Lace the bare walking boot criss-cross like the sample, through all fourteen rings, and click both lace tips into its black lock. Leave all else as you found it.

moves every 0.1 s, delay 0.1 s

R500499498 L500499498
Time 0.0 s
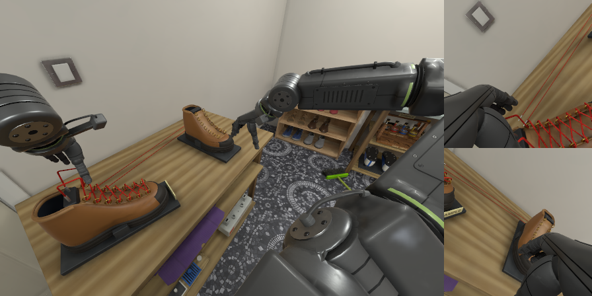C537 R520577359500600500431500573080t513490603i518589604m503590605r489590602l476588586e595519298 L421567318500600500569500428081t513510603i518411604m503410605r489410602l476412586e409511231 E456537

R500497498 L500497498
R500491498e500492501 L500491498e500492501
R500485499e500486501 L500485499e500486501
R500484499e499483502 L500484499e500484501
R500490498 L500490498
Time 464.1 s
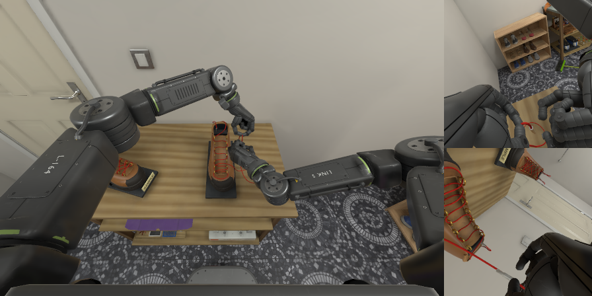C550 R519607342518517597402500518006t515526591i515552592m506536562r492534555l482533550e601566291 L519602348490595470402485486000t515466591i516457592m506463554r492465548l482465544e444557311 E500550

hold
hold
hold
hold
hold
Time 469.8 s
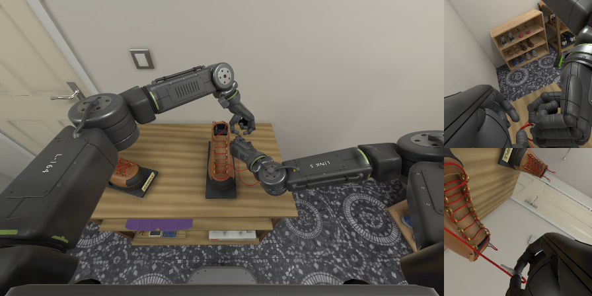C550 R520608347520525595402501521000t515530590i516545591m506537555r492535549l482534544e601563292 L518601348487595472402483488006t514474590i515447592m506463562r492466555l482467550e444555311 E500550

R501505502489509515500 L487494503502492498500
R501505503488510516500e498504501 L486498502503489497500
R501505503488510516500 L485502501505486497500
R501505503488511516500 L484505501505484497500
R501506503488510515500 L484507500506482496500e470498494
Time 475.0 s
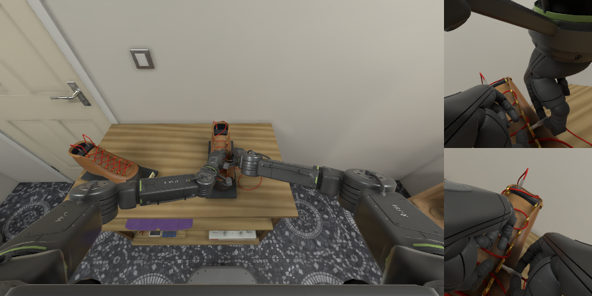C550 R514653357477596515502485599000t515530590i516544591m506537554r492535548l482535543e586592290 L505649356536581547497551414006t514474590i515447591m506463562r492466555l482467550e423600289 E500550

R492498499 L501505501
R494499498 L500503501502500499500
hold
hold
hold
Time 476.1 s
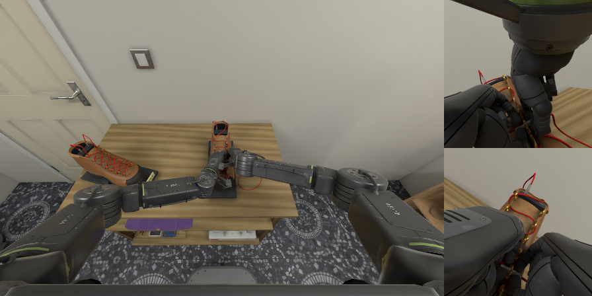C550 R510652357479596516502484599000t515530590i516544591m506537554r492535548l482535543e583593291 L506651357538578550499554416000t515471591i516452592m506463562r492466555l482467550e424602287 E500550

Lt500497500i500505499
Lt500500499i500501500
Lt501497498i501503498m500500499
Lt501495497i501505497m500500497r500500498l501500498
hold
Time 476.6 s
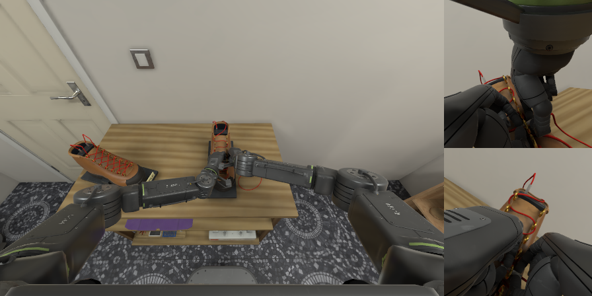C550 R510652357479596516502484599000t515530590i516544591m506537554r492535548l482535543e583593291 L506651357538578550499554416000t515469590i516456592m506463562r492466555l482467550e424602287 E500550

Lm500500497r500500498
Lm500500497r500500498l500500498
Lr500500498
Lm500500497r500500498l500500498
hold
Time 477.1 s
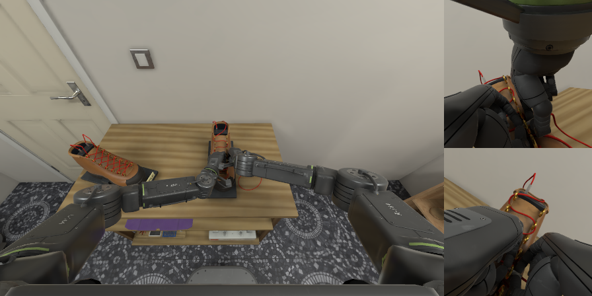C550 R510652357479596516502484599000t515530590i516544591m506537554r492535548l482535543e583593291 L506651357538578550499554416000t515468590i516457591m506463557r492466552l482467547e424602287 E500550

Ri500497499 Lm500500498r500500498l500499498
Rt500501500i500499500
Rt500499500i500501500
Rt500498500 Lr500499499l500499499
Ri500502499
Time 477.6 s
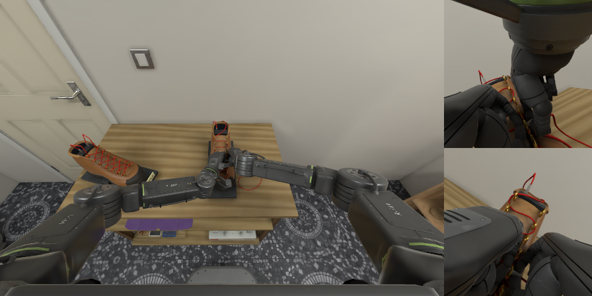C550 R510652357479596516502484599000t514529591i516545592m506537554r492535548l482535543e583593291 L506651357538578550499554416000t515468590i516457592m506463555r492466550l482466544e424602287 E500550

Rt500498500i500503500
Rt500496500i499504500
hold
Rt500498500i499504500m500500502r500500502l500500501
Rt500501500m500499505r500499504l500500503
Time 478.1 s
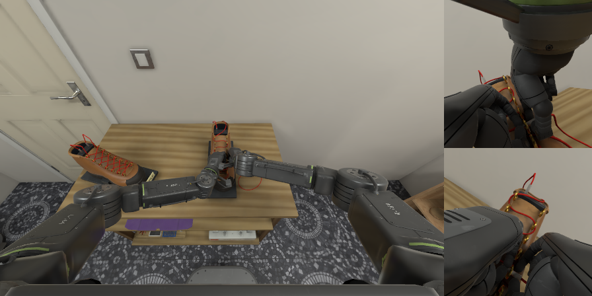C550 R510652357479596516502484599005t514525590i515549591m506537554r492535548l482535543e583593291 L506651357538578550499554416000t515468590i516457592m506463555r492465549l482465544e424602287 E500550

Rm500499506r500499503l500499503
Ri500502500
Rr500500502l500500501
Rl500500501
Rl500500501
Rr500500501
R500499499i499501501r500499501l501499502
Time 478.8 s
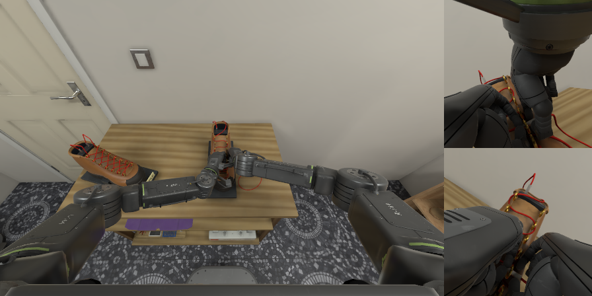C550 R510652357479596516502484599006t514526590i515552591m506536561r492534553l482534547e583593291 L506651357538578550499554416000t515468590i516457592m506463555r492465549l482465544e424602287 E500550

R501497499 L498499499499498502500
R503494499499501500500 L495498498497496505500
R505490499496501500500 L492497497496495507500
R506487500493500500500m499500501r500500501 L490496497495495508500
R507486501489500500500l500500501 L489496498496496507500
R507487502486500500500i500499500 L489496498497497505500
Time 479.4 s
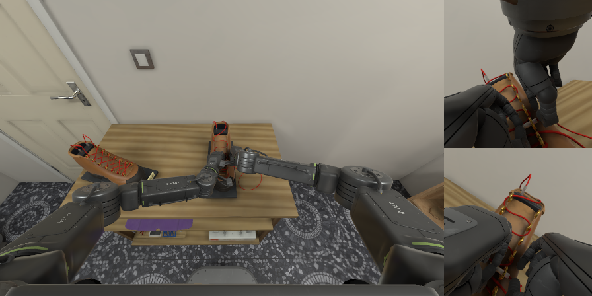C550 R512650357479597512503488599006t514526590i515553592m506536561r492534554l482533549e585590292 L503650357530582548499551414000t515469590i516457592m506463555r492465549l482465544e424601288 E500550

R506489502487500500500m500500501 L491497498499498502500
R504491502490500500500 L494497499
hold
hold
hold
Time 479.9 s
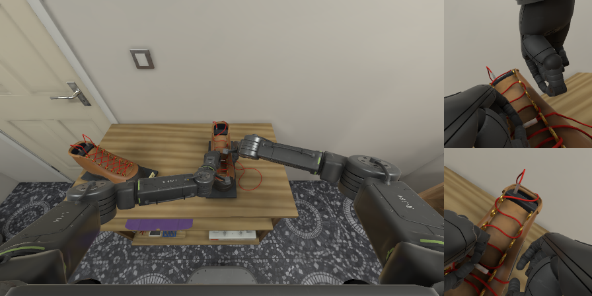C550 R514645357478598496503505600006t514526590i515553592m505536562r492534555l482533550e586585295 L500650356525585547500549413000t515469590i516457592m506463555r492465549l482465544e422600288 E500550

hold
R502497498500500501500 L498498498500498503500
R504495497 L497496498500497505500
R506493497500500502500 L496495497500496507500e504495506
R506492497500499503500 L495494497500495509500
R507491497500499503500 L494493497500494510500
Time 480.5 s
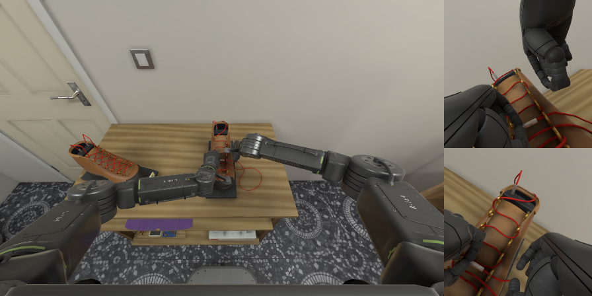C550 R516644357477597495503505600006t514526590i515553592m505536562r492534555l482533550e587584294 L499649356520586548500549413000t515469590i516457592m506463555r492465549l482465544e422599289 E500550

R508490497500500504500e512493497 L494493497500495511500
R509489496500500504500 L495492497500495511500
R509487497500499504500 L495492496500495512500
R508486497499498505500 L494490496499495513500
R508485498499497505500 L494488496498496515500
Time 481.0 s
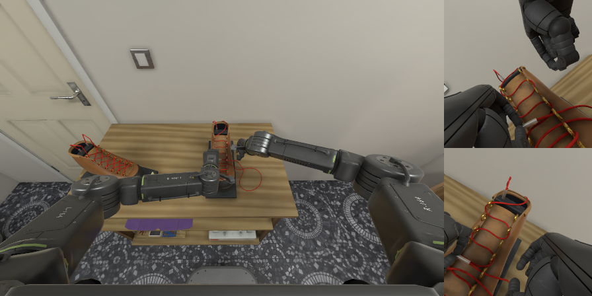C550 R519640356472596495502505600006t514526590i515553592m505536562r492534555l482533550e593581292 L495646355501587549499549413000t515469590i516457592m506463555r492465549l482465544e424598292 E500550

R507484498498496506500 L495485497498497516500e509516489
R506482499498495506500 L491482498498498518500e512539468
R505481500498494507500 L482479500497501518500e504539464
R504480500498493507500 L473475504498505517500e493522474
R504480501497492508500 L466469509499510513500e476501487
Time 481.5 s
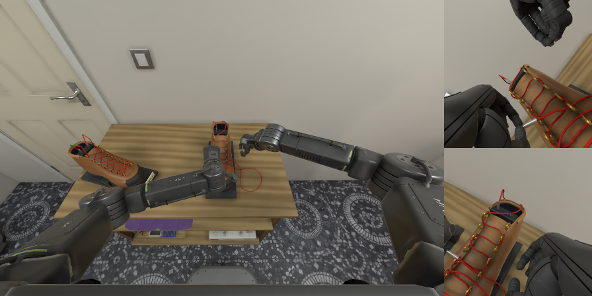C550 R522632355463593491495508600006t514526590i515553592m505536562r492534555l482533550e598577290 L491639354478586545490544411000t515469590i516457592m506463555r492465549l482465544e427606285 E500550

R503479502497492508500 L462464513500515510500e461485495
R503479502497492508500 L458461515502517506500e450473497
R502478501497491508500 L455459516504518503500
R501477501497491509500 L452459516506517500500
R500479501497491509500 L451459516507516499500
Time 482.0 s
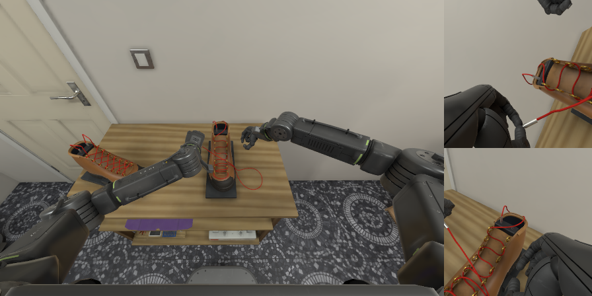C550 R523623356454587482481511598006t514526590i515553592m505536562r492534555l482533550e602573289 L474623361476582551465542416000t515469590i516457592m506463555r492465549l482465544e410600281 E500550

R499480501497492509500 L450459516507514499500
R497482501497492508500 L450459516507512498500
R494483501497492508500 L450459514505509498500
R491484501497492509500 L450459512504506499500
R489485501497492509500 L450458511
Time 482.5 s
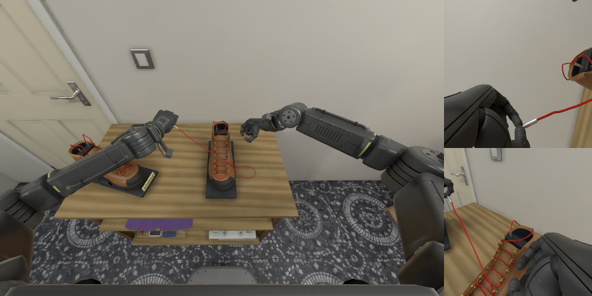C550 R522614357446579471467512594006t514526590i515553592m505536562r492534555l482533550e602572290 L453605369489577563450550430000t515469590i516457592m506463555r492465549l482465544e390583274 E500550

R487487500497492509500 L450458510
R485488500497492509500 L451458509e483462490
R483488501497493510500 L451457509
R483488501497493510500 L450458509
R483488501497493510500 L450457509
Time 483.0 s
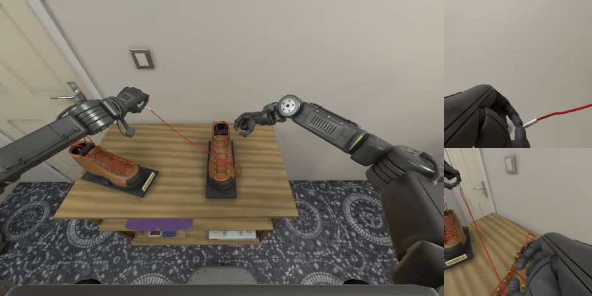C550 R516608358440570461454510588006t514526590i515553592m505536562r492534555l482533550e596575293 L431586374491576565448552432000t515469590i516457592m506463555r492465549l482465544e380566268 E500550

R483488500497493509500 L451458509
R483488500497493509500 L451457509
R483489500497493509500 L451458509
R484489501497493510500 L452457509
R484489501497493509500 L452458509
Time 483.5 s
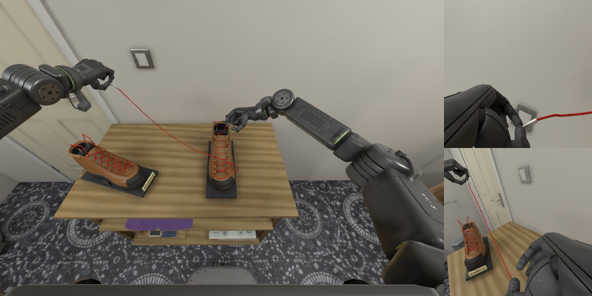C550 R508603358436559451443507582006t514526590i515553592m505536562r492534555l482533550e588578297 L408568379491576565448552432000t515469590i516457592m506463555r492465549l482465544e378556265 E500550

R485489500497493509500 L453458508
R486490500497494508500e478499509 L453458508
R488491499498494507500e480498508 L453458508
R490492499498495506500 L457461508
R493494499499497505500 L463466507
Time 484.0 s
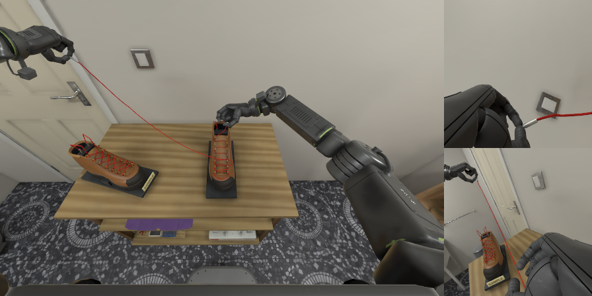C550 R501598359434547441434502575006t514526590i515553592m505536562r492534555l482533550e579579300 L386549384492576565448552432000t515469590i516457592m506463555r492465549l482465544e381551271 E500550

R495495500499498504500 L474475505
R496496499499498503500 L484483502
L493491500
hold
hold
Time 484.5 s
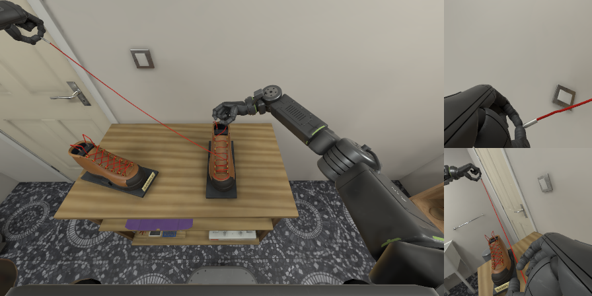C550 R498596359434542438431500572006t514526590i515553592m505536562r492534555l482533550e575579302 L374539387492576565448552432000t515469590i516457592m506463555r492465549l482465544e386546279 E500550

hold
hold
hold
hold
R502499498 L503499497
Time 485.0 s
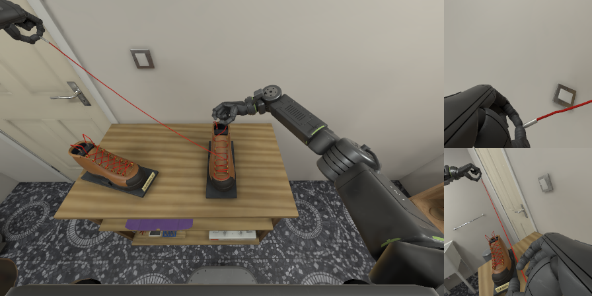C550 R498596359434542438431500572006t514526590i515553592m505536562r492534555l482533550e575579302 L374539387491576565448552432000t515469590i516457592m506463555r492465549l482465544e386546279 E500550

hold
hold
L502499498
R502499499
hold
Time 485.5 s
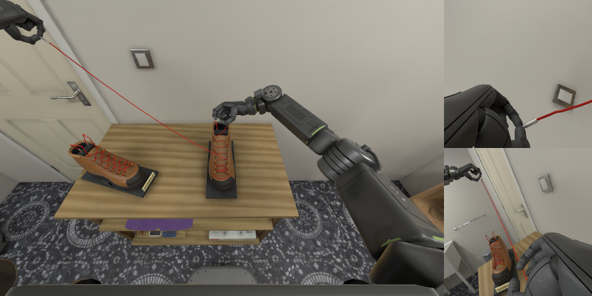C550 R498596359434542438431500572006t514526590i515553592m505536562r492534555l482533550e575579302 L374539387491576565448552432000t515469590i516457592m506463555r492465549l482465544e386546279 E500550

hold
hold
hold
hold
hold
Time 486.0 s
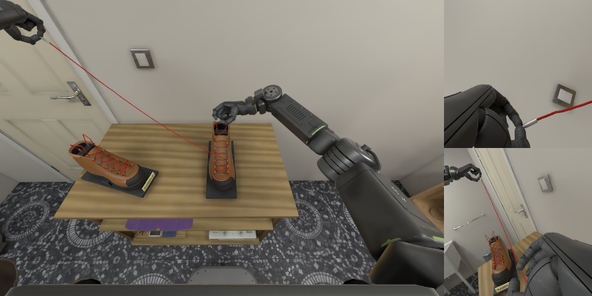C550 R498596359434542438431500572006t514526590i515553592m505536562r492534555l482533550e575579302 L374539387491576565448552432000t515469590i516457592m506463555r492465549l482465544e386546279 E500550

hold
hold
hold
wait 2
L504499498
L514503496499501502500
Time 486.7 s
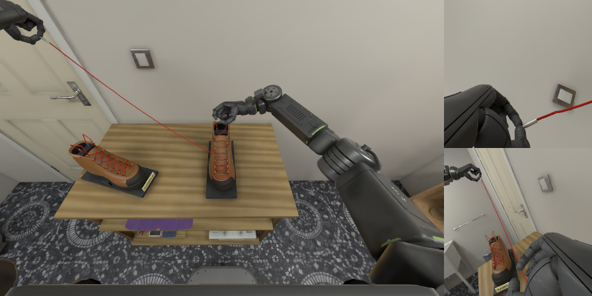C550 R498596359434542438431500572006t514526590i515553592m505536562r492534555l482533550e575579302 L374539387491576565448552432000t515469590i516457592m506463555r492465549l482465544e386546279 E500550

L526509494497502505500
L540515491496502508500
L550519490494502510500e492502486
L557522489494502512500
L560522488493503512500
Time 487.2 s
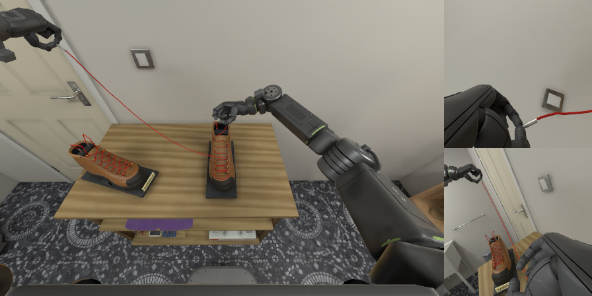C550 R498596359434542438431500572006t514526590i515553592m505536562r492534555l482533550e575579302 L386544384485577562443544431000t515469590i516457592m506463555r492465549l482465544e383548274 E500550

R501500498 L561524488493503512500
L561524488493503512500
L561524488493503512500
L561523488493503512500
L561524487494503511500
